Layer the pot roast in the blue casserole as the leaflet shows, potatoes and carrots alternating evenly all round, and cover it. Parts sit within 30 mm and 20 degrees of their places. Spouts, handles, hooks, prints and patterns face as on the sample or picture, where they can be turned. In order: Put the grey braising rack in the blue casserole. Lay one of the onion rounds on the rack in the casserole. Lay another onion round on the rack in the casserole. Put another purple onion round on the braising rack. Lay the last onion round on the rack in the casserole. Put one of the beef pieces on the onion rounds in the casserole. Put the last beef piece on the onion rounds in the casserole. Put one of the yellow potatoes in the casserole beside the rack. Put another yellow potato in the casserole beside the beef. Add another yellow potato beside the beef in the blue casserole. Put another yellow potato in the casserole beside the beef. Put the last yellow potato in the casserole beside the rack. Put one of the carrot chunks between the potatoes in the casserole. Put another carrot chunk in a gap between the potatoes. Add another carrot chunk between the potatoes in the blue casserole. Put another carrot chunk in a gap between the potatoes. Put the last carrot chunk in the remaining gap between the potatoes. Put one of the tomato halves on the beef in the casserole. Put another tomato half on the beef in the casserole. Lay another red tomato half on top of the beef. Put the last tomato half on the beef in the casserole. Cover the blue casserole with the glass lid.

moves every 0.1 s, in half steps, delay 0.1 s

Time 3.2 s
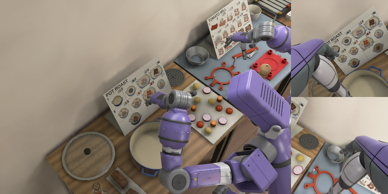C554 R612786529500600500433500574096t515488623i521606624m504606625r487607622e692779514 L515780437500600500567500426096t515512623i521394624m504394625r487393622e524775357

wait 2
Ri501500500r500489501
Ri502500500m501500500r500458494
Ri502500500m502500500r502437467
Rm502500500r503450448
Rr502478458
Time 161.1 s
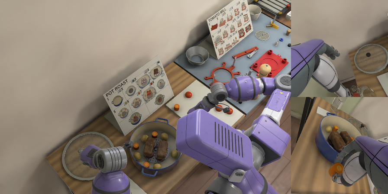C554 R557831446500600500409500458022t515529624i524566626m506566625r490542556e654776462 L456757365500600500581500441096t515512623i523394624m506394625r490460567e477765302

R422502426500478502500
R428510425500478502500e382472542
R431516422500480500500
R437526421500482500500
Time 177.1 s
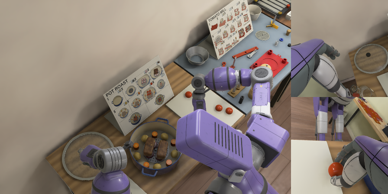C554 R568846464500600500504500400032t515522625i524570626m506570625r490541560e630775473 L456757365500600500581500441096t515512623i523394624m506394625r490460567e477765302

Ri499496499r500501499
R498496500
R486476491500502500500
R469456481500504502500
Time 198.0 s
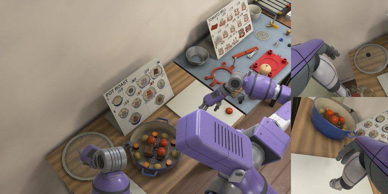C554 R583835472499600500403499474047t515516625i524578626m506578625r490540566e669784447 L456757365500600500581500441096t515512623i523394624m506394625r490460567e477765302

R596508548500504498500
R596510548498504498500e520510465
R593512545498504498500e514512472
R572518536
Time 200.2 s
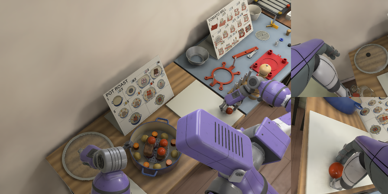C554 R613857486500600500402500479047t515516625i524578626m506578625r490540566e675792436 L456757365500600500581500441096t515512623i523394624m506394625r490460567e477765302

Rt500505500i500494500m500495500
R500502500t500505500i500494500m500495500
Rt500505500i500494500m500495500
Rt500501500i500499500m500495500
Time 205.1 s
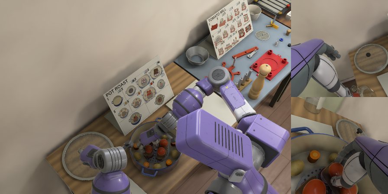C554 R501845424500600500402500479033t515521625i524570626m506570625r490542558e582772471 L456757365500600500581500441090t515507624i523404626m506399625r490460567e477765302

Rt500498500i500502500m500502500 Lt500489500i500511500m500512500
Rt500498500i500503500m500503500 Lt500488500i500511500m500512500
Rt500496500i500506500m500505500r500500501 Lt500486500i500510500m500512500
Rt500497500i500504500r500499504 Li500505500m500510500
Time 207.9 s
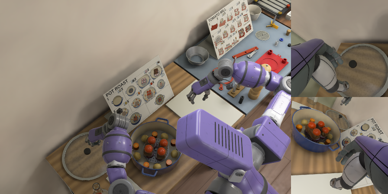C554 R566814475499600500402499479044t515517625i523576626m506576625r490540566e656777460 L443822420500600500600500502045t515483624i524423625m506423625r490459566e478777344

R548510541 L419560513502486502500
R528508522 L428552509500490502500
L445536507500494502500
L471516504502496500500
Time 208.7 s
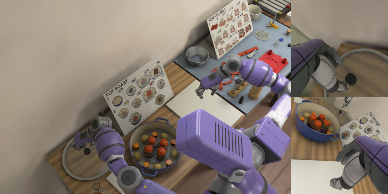C554 R575816483500600500402500479044t515517625i523576626m506576625r490540566e661779456 L425836423500600500599500513045t515483624i524423625m506423625r490459566e485783358

L498546502
L500564502
L500568502500502500500
L500556500
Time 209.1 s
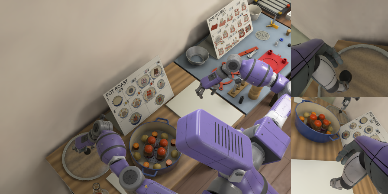C554 R575816483500600500402500479044t515517625i523576626m506576625r490540566e661779456 L425846423500600500599500513045t515483624i524423625m506423625r490459566e486787360

L500536500
L500518500
hold
hold
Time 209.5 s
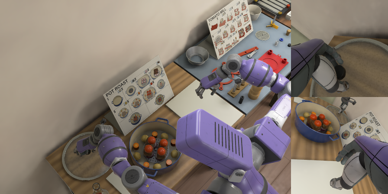C554 R575816483500600500402500479044t515517625i523576626m506576625r490540566e661779456 L425852423500600500599500512045t515483624i524423625m506423625r490459566e488792362

hold
Lt500495500i500505500m500504500
hold
Li500505500m500504500
Lt500496500i500505500m500504500
Li500505500m500504500
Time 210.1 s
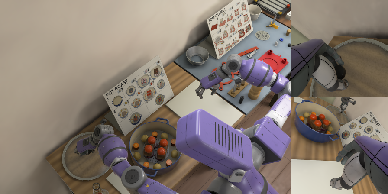C554 R575816483500600500402500479044t515517625i523576626m506576625r490540566e661779456 L425853423500600500599500512037t515479624i524428625m506426625r490459566e488792362

Lt500497500i500505500m500504500
Lt500496500i500505500m500504500
Lt500499500i500505500m500504500
Lt500501500i500505500m500504500
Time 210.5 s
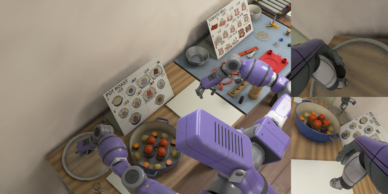C554 R575816483500600500402500479044t515517625i523576626m506576625r490540566e661779456 L425853423500600500599500512028t515476624i524435625m506432625r490459566e488792362

Li500505500m500504500
Li499500500m500504500
Li500499500m500505500
Lm500502500
Lt501490498i499507498m500503498r500500499
Lt501480495i498511496m500507496r500500497
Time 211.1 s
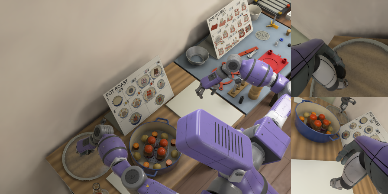C554 R575816483500600500402500479044t515517625i523576626m506576625r490540566e661779456 L425853423500600500599500512025t515477624i524437626m506437626r490459566e488792362

Lt502474492i498514495m500510495
L500484500t502480495i499510497m500508497r500500497
L502456500t501485496i499508498m500506498r500500497
L504432501t501483495i498510497m499508497r500500497
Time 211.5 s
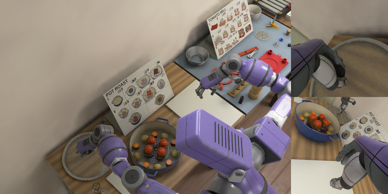C554 R575816483500600500402500479044t515517625i523576626m506576625r490540566e661779456 L425853423500600500599500512019t515473624i524440625m507438624r490459563e488792361

R502498498 L508420502t502480494i498511496m499510495r500500497
L508432500500502500500t502478493i498512496m499511495r500500497
L504458501e492478492
Lr500499497e496488499
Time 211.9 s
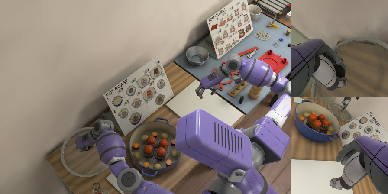C554 R575816483500600500402500479044t515517625i523576626m506576625r490540566e661779456 L426840423500600500599500512019t515473624i524440625m506438625r490459559e485787358

Li497512496
hold
Lt503478493r500499499
L504488501
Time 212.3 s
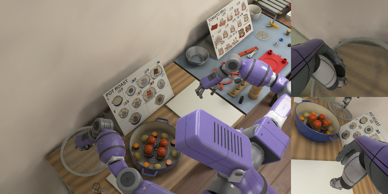C554 R575816483500600500402500479044t515517625i523576626m506576625r490540566e661780456 L426839423500600500599500511019t515473624i524440625m506439625r490458557e484786357

L510468500500502500500
L520444500500504500500
L539422500502508500500
L555416502500512500500e481462463
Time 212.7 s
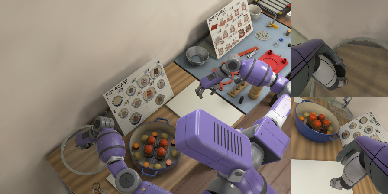C554 R575816483500600500402500479044t515517625i523576626m506576625r490540566e661779456 L428834423500600500600500510019t516473624i524440625m506439625r490458556e483784355

L569420503500518500500e482464468
L581430503498522498500e486472468
L593446504498526498500e488480469
L597456505500530500500e491486477
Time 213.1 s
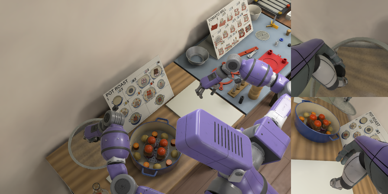C554 R575816483500600500402500479044t515517625i523576626m506576625r490540566e661779456 L442819424500600500600500498019t516473624i524440625m506439625r490458556e479778348

L601470506500532500500e494494482
L601480506498534498500t501478493m500509496r500499500e496496489
L603488504498534498500e498502491
L605492505498534498500e500500500
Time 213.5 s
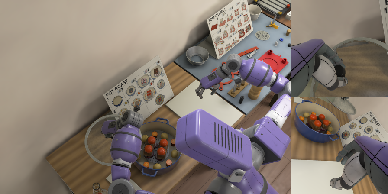C554 R575816483500600500402500479044t515517625i523576626m506576625r490540566e661779456 L460814425499600501597501478019t516473624i524440625m506439625r490457556e478776343

L605496506500534498500e501500504
L603500506500532498500e504502511
L603504506498530500500e505506515
L603508506498530500500e509508524
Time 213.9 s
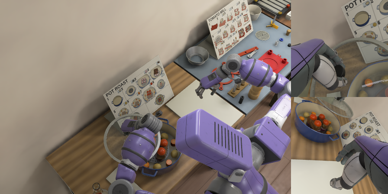C554 R575816483500600500402500479044t515517625i523576626m506576625r490540566e661779456 L485814426500600501587501452019t515473624i524440625m506439625r490457556e478777344

L599516505500528500500e511512527
L587524505500522498500e511514527
L563532503498514498500e509518523
L536532502500508500500e508522512
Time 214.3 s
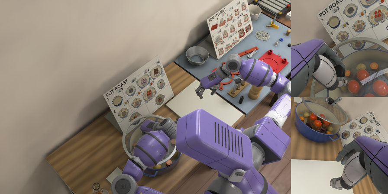C554 R575816483500600500402500479044t515517625i523576626m506576625r490540566e661779456 L506819427500600500576500435019t515473624i524440625m506439625r490457556e480780350

L514516501e503514503
hold
hold
L500492500
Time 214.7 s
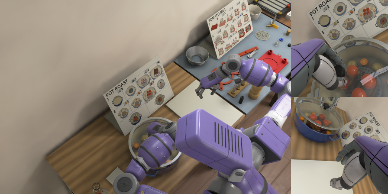C554 R575816483500600500402500479044t515517625i523576626m506576625r490540566e661779456 L511825427500600501574501432019t515473624i524440625m506438625r490457556e481784351

hold
L500500500
L500516502498500500500e500506500
L500524502e500508500
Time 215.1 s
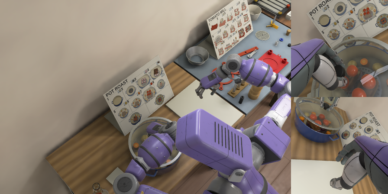C554 R575816483500600500402500479044t515517625i523576626m506576625r490540566e661779456 L511825427500600500574500432019t515473624i524440625m506439625r490457556e481784351

L502522502e502512500
L502516500e500510498
L502514500e500508498
L500508498e498502498
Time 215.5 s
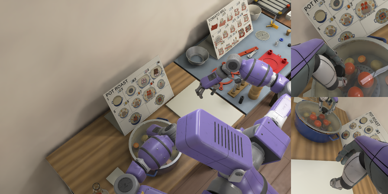C554 R575816483500600500402500479044t515517625i523576626m506576625r490540566e661779456 L511831428500600500574500432019t515473624i524440625m506439625r490457556e482787352

Le498500498
hold
L500496500
hold
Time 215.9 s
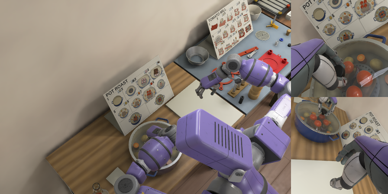C554 R575816483500600500402500479044t515517625i523576626m506576625r490540566e661779456 L511833428500600500574500432019t515473624i524440625m506439625r490457556e482788351

L500502500t501489497i499506498m499505498
Lt500501500i500500501m500500501
Li500499500m500499500
Lt500502500i500498500m501498500
Lt500501500i500498499m500498499
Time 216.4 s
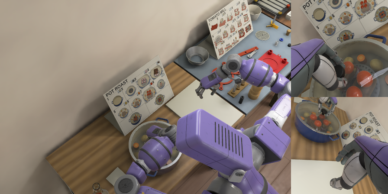C554 R575816483500600500402500479044t515517625i523576626m506576625r490540566e661779456 L511833428500600500574500432022t515475624i524439626m506438626r490457556e482788351

Lt500502500i500497500m500497500
Lt500507500i500488500m500490500r500502504
Lt500508500i500487500m500489500r500501505
Lt500505500i500487499r500501505
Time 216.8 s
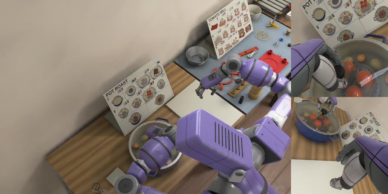C554 R575816483500600500402500479044t515517625i523576626m506576625r490540566e661779456 L511833428500600500574500432029t515478624i524434626m506433625r490457557e482789351

Li500492499m500496500r500501505
Li500498500r500501504
Li500502500r500501504
L500492500
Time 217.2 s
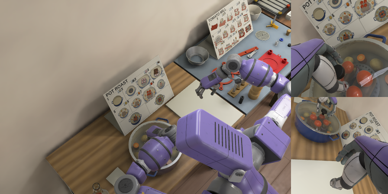C554 R575816483500600500402500479044t515517625i523576626m506576625r490540566e661779456 L511833428500600500574500432045t514483624i524421625m506425625r490459564e482789351

L500476498i500502500
L499452496e496472501
L497434493e492458498
L491420484e488452489
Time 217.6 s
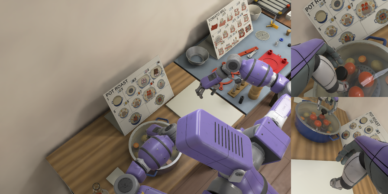C554 R575816483500600500402500479044t515517625i523576626m506576625r490540566e661779456 L511830428500600500574500432044t514483624i524424625m506424625r490459566e482786351

L484414468e485454474
L474424449e480462453
L463448433e476476431
L456474419e476488411
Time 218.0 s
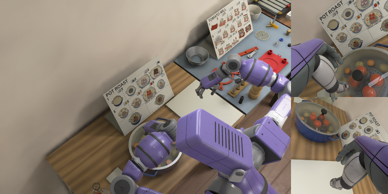C554 R575816483500600500402500479044t515517625i523576626m506576625r490540566e661779456 L507811421500600500574500432044t514483624i524424625m506424625r490459566e478776346

L454490412
L458502421
L470512442
L483512466
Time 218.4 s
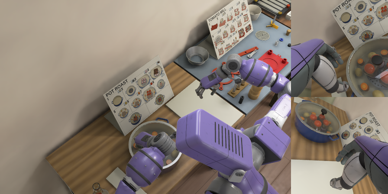C554 R575816483500600500402500479044t515517625i523576626m506576625r490540566e661779456 L498808403500600500574500432044t514483624i524424625m506424625r490459566e474776325

L493504486
hold
L500500500
hold
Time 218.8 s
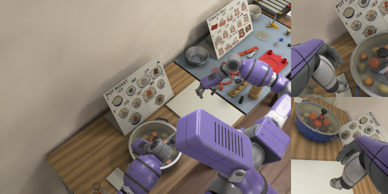C554 R575816483500600500402500479044t515517625i523576626m506576625r490540566e661779456 L496809399500600500574500432044t514483624i524424625m506424625r490459566e474777319

hold
hold
hold
hold
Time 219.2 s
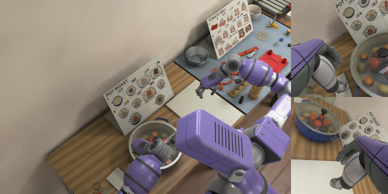C554 R575816483500600500402500479044t515517625i523576626m506576625r490540566e661779456 L496809399500600500574500432044t514483624i524424625m506424625r490459566e474777319

hold
hold
hold
hold
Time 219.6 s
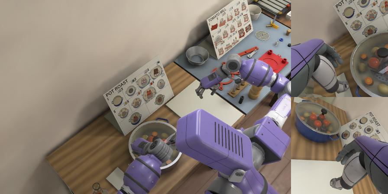C554 R575816483500600500402500479044t515517625i523576626m506576625r490540566e661779456 L496809399500600500574500432044t514483624i524424625m506424625r490459566e474777319

done
